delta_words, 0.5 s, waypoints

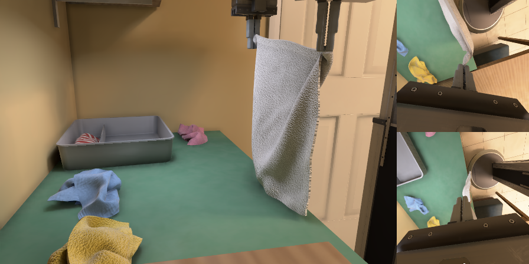R 146 -47 812, 0 100 0, 98 0 18, 2. L 206 -29 487, 0 100 0, 91 0 -42, 2. Base. Camera 301, 0 24 97, 100 0 0

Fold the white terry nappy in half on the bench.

R left 40 down 30 near 10 tipnear 1 ccw 6 tipleft 4 close 2 L left 40 down 16 near 14 ccw 4 tipleft 3 close 2 B500500500
